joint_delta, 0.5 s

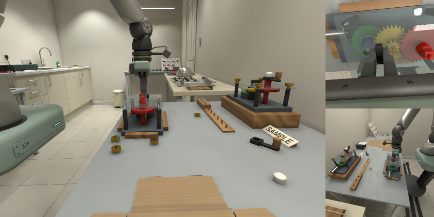R joints -17 22 15 119 -8 40 38, 418 212 906, 0 0 -100, -3 -100 0, 11. Torso joints 491. Base. Camera 451 -409 1029, 5 96 -28, 100 -6 -1

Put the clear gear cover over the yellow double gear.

R499503498505498492501489
